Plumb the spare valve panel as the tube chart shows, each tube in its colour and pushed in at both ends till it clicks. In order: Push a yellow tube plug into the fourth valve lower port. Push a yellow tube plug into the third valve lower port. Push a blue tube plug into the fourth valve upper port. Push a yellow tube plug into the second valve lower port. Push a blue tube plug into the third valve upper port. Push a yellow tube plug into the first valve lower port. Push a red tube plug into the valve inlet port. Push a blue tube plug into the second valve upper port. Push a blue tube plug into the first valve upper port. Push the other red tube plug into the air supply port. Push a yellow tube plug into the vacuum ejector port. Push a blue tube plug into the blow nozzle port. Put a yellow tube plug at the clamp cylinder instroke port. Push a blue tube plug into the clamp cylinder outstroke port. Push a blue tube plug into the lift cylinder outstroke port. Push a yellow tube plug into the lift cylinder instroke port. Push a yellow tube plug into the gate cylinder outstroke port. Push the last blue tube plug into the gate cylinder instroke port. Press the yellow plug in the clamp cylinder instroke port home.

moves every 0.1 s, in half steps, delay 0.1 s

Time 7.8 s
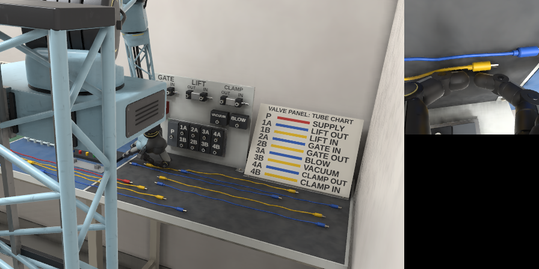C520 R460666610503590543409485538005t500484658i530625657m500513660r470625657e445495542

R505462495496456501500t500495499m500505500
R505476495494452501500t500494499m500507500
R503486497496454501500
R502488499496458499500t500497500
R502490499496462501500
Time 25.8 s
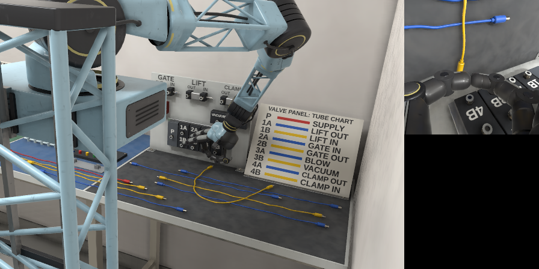C520 R515653605465587535418454533000t500487658i530611668m500507660r470611668e549516494

R495512503497496487500t500498499i500503497m500502499r500503498
R490524506495492476500t500492500i500510493m500510500r500510493
R484532508494490466500t500488501i500513490m500514500r500513490e427452579
R486536507495490462500t500490501i500510492m500512501r500510492e410452589
R486536507495490460500t500495500e395454594
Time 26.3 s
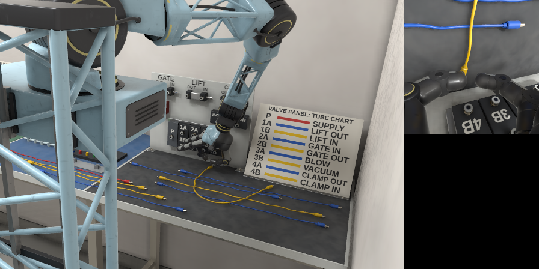C520 R513659606479593531410469530015t500479658i530622660m500518660r470621660e541510503

R488540507496490466500i500504496e390466588
R488540505498492475500e399484576
R497534503499496485500m500499500e433498547
R500524500i500504496m500499500e465508524
R502512499499500496500e485506511
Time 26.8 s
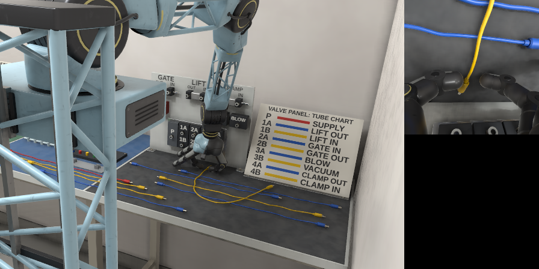C520 R512668607497596529404489524021t500477656i530622660m500521660r470625657e520505521

Rt500499502i500503497
Rt500498503
hold
Rt500497503
Rt500497504
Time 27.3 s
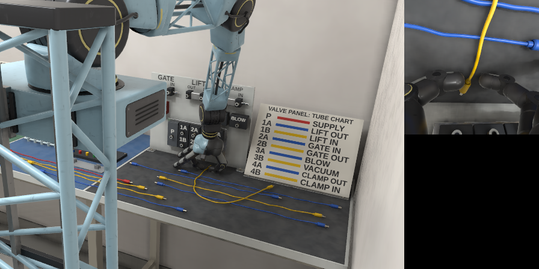C520 R512668607498596528403491524019t500478656i530621660m500521660r470625657e518505523

hold
R498506500t500501502m500496500
R498504500t500503501m500495500
Rt500503501m500495500
Rt500503501m500495500
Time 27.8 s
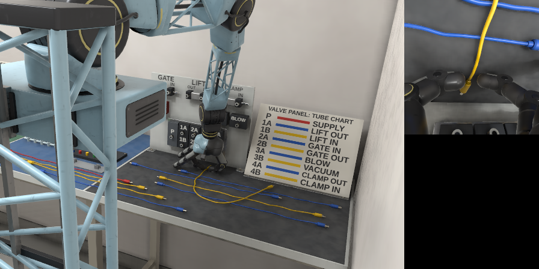C520 R513668607498596528403491524014t500479657i530621660m500517660r470625657e518505523

Rt500503501m500495500
Rt500503501m500495500
Rt500503501m500495500
Rt500504501m500495500
Rm500495500
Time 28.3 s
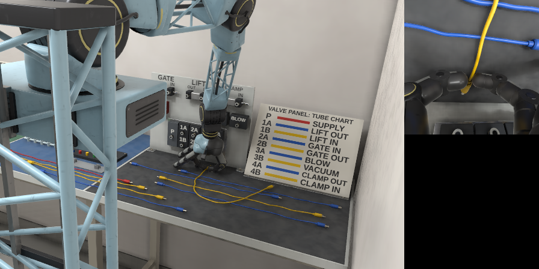C520 R513668607498596528403491524004t500483658i530621660m500510660r470625657e518505523

Rt500504500m500495500
R496500499t500499500m500494499
R496492499t500503498i500503497m500494496r500499501
R492480490t500504498i500501499m500494496r500497502
R488466472r500496503
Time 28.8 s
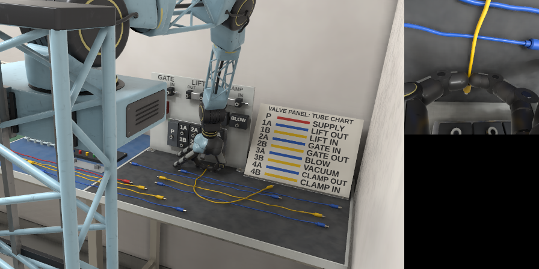C520 R512667607498596528403491524000t500484658i530620661m500506660r470624657e518504523

R479454452i500499500r500495504
R473444440i500499500r500493505
R477454449t500505498i500499500m500494496r500493505
R490476475i500501499m500493496r500493505
R498498493m500492495r500495504
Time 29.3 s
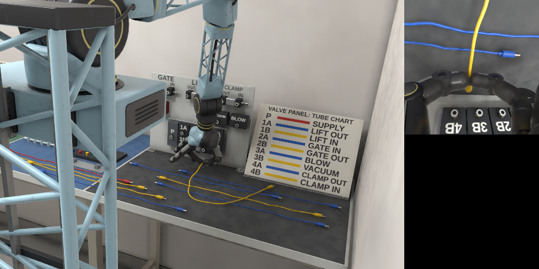C520 R507655595498596529403491524000t500485658i530613667m500506660r470615664e511486524

Rt500506498i500503498m500491495r500495504
Rt500506497i500501499m500490494r500493505
Rt500507497i500500499r500492505
Rt500507496i500498501m500489493r500493504
Ri500493505m500488493r500494503
